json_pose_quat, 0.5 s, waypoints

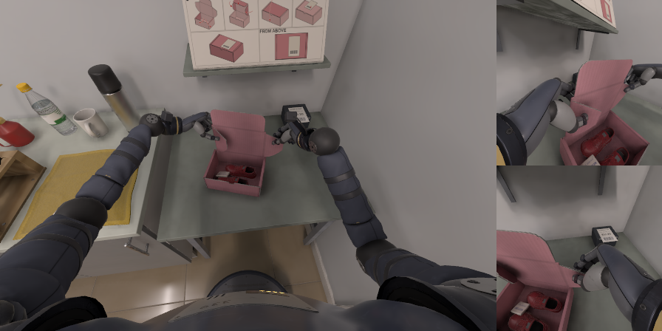R 581 -125 184, 22 57 -79, 93 -36 1, 0, tips 15 40 124, 24 52 125, 5 53 124, -10 43 56, -22 41 51. L 627 77 183, -23 -75 -62, -85 46 -24, 19, tips 16 -29 123, 23 -67 124, 6 -57 124, -10 -41 61, -22 -40 55. Base. Head -3 54. Camera 123 -4 672, 59 -3 -81, -5 -100 0
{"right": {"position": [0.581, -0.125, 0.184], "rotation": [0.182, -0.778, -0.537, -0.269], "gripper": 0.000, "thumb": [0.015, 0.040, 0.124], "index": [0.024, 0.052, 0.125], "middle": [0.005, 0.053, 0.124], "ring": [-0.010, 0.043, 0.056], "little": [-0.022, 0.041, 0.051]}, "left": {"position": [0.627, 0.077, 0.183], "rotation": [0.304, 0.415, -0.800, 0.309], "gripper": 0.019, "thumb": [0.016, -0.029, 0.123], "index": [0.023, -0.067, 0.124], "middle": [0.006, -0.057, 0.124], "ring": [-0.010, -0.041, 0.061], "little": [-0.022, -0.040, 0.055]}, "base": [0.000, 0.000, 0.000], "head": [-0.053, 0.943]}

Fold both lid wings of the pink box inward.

{"right": {"position": [0.582, -0.126, 0.184], "rotation": [0.183, -0.778, -0.537, -0.270], "thumb": [0.020, 0.064, 0.113], "index": [0.020, 0.040, 0.120], "middle": [0.005, 0.042, 0.119], "ring": [-0.010, 0.043, 0.055]}, "left": {"rotation": [0.304, 0.417, -0.800, 0.307], "gripper": 0.000, "thumb": [0.016, -0.043, 0.120], "index": [0.022, -0.059, 0.123], "middle": [0.006, -0.045, 0.120], "ring": [-0.010, -0.043, 0.057], "little": [-0.021, -0.041, 0.052]}, "head": [-0.054, 0.943]}
